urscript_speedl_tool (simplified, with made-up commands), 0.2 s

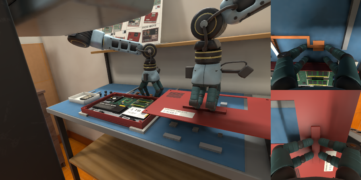R 174 196 368, 0 100 0, -57 0 -82, 9, tips 19 -13 108, 19 13 109, -19 13 109, -19 -13 109. L 51 254 684, -3 100 2, 81 4 -59, 43, tips 18 29 131, 19 -30 132, -19 -29 132, -19 29 131. Base. Camera 1073, -3 30 95, 99 11 0

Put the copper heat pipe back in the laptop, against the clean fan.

right: speedl(in_tool([0.000, 0.000, 0.000, 0.00, 0.00, 0.00]), a=5)
right: rq_move(255)
right: set_thumb([0.000, 0.000, 0.000])
right: set_index([0.000, 0.000, 0.000])
right: set_middle([0.000, 0.000, 0.000])
right: set_ring([0.000, 0.000, 0.000])
left: speedl(in_tool([0.000, 0.000, 0.000, 0.00, 0.00, 0.00]), a=5)
left: rq_move(206)
left: set_thumb([0.000, -0.055, 0.000])
left: set_index([0.000, 0.060, -0.001])
left: set_middle([0.000, 0.031, 0.000])
left: set_ring([0.000, -0.056, 0.000])
set_base([0.000, 0.000, 0.00])
